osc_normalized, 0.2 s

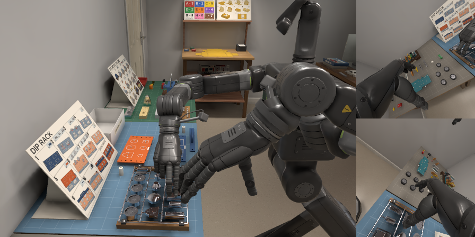R 400 196 179, 0 0 -100, 0 100 0, 96, tips 15 -12 123, 24 105 124, 6 106 125, -10 40 67, -21 39 60. L 305 473 370, 0 0 -100, -100 0 0, 96, tips 15 12 123, 21 -106 124, 4 -106 125, -13 -107 122, -28 -104 102. Base. Camera 365 869 687, 3 -91 -42, -100 -3 0

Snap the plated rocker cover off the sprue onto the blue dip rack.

[-0.001, 0.002, -0.012, 0.000, 0.000, 0.000, -1.00, 0.001, 0.017, 0.006, 0.005, -0.039, 0.007, 0.000, -0.019, 0.000, 0.000, 0.000, 0.000, 0.000, 0.000, 0.000, 0.000, 0.000, 0.000, 0.000, 0.000, 0.000, -1.00, 0.000, 0.000, 0.000, 0.000, 0.000, 0.000, 0.000, 0.000, 0.000, 0.000, 0.000, 0.000, 0.000, 0.000, 0.000, 0.000, 0.000, 0.000]
